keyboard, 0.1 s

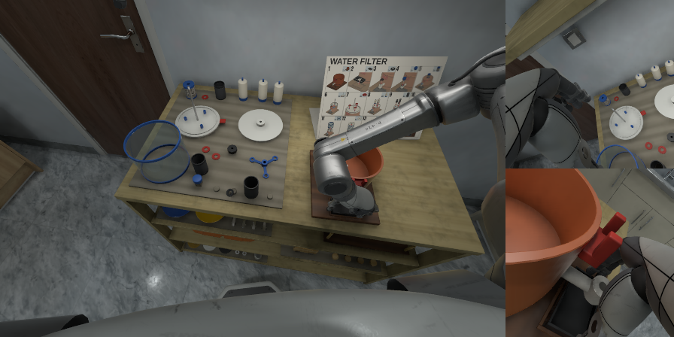R 296 631 280, 1 100 4, 99 -1 -13, 90, tips 10 -3 134, 25 104 137, 7 102 136, -11 47 60. L -184 115 425, 0 100 0, 10 0 -100, 104, tips 9 10 133, 25 -112 135, 6 -113 135, -11 -113 131. Base. Head -6 55. Camera 669, 0 83 56, 100 0 0

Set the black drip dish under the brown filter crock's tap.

R> thumb 0 -1 1 index 0 1 0 middle 0 1 0
